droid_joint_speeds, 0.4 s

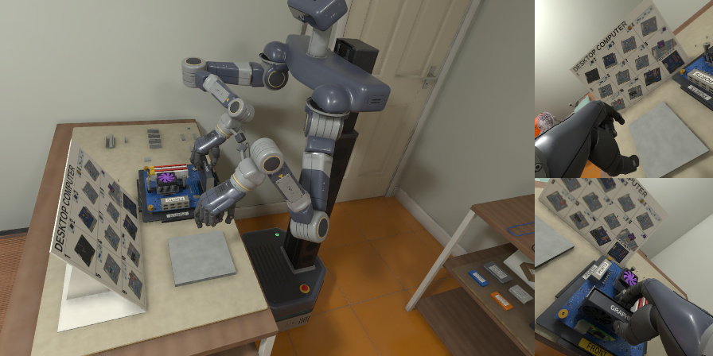R joints 6 86 -97 112 49 -97 105, 389 25 128, -1 -4 -100, 100 0 -1, 19, tips 15 30 124, 24 64 126, 7 64 125, -10 43 56, -22 42 51. L joints 63 40 -37 116 40 -106 0, 434 349 180, 0 0 -100, -100 0 0, 40, tips 15 -9 124, 15 -84 126, 6 -44 74, -10 -40 66, -21 -39 60. Torso joints 537. Base. Camera 601 965 797, -35 -73 -58, -93 34 14

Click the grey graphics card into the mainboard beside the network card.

[0.01, -0.02, -0.02, -0.01, -0.03, 0.02, 0.00, 0.96, 0.004, 0.000, 0.000, 0.000, 0.000, 0.000, 0.000, 0.000, 0.000, 0.000, 0.000, 0.000, 0.000, 0.000, 0.000, 0.00, 0.00, 0.00, 0.00, 0.00, 0.00, 0.00, 0.59, 0.000, 0.000, 0.000, 0.000, 0.000, 0.000, 0.000, 0.000, 0.000, 0.000, 0.000, 0.000, 0.000, 0.000, 0.000, 0.000, 0.000, 0.000, 0.000]
